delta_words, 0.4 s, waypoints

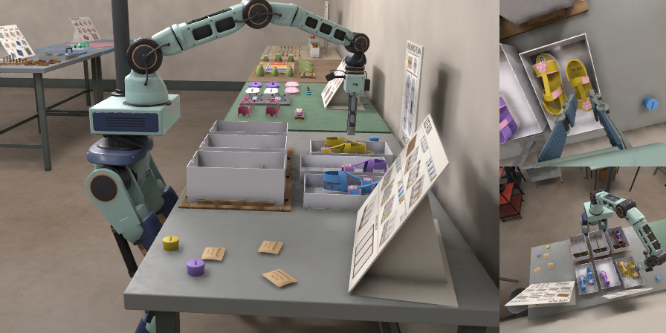R 345 430 1889, -1 100 0, 9 0 100, 29. Base. Camera 524, 0 29 96, 100 0 0

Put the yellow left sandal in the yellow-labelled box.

R down 38 tipaway 0 B500500500
